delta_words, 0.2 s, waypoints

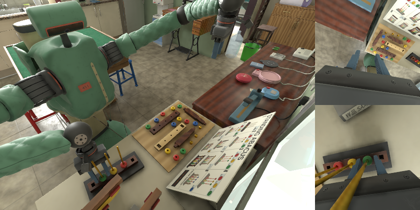R -221 619 229, 22 93 -30, -81 0 -58, 37. L 267 310 650, 0 100 0, -58 0 -81, 44. Camera 675, 0 70 71, 100 0 0

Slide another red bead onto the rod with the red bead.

R up 26 tipaway 0 L right 0 tipaway 0
